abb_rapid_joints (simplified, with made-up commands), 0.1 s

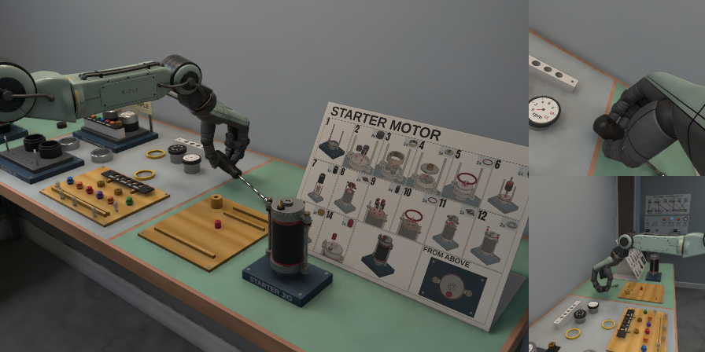R joints -44 24 66 6 -54 -4, 531 489 67, -4 3 -100, 67 74 0, 27, tips 19 32 148, 31 77 150, 8 79 150, -14 50 71. Torso joints 829. Base. Camera 764 -689 580, -10 90 -42, 99 11 -1
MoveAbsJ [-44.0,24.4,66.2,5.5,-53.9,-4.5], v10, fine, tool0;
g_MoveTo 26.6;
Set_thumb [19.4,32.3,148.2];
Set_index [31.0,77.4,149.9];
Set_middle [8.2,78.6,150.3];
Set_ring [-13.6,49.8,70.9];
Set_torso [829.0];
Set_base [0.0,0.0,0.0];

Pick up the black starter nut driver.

MoveAbsJ [-42.9,24.4,69.4,6.8,-57.3,-5.4], v150, fine, tool0;
g_MoveTo 11.6;
Set_thumb [19.7,37.8,147.1];
Set_index [30.3,74.8,149.7];
Set_middle [8.0,75.7,149.1];
Set_ring [-13.5,49.7,71.2];
Set_base [0.1,0.0,0.0];
